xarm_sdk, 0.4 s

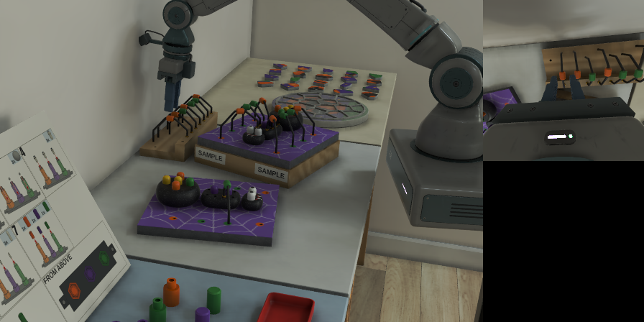R 693 -169 921, 9 -2 -100, -20 -98 0, 24. Base. Camera 466 1450 1419, 3 -93 -36, -100 -5 5
arm.set_servo_cartesian([692.6, -169.3, 920.6, -179.9, -5.1, -11.7])
arm.set_gripper_position(189)
base.move(0.0, 0.0, 0.0)

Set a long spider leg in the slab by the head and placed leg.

arm.set_servo_cartesian([693.2, -167.4, 908.0, -179.9, -5.2, -11.6])
base.move(0.1, 0.0, 0.0)
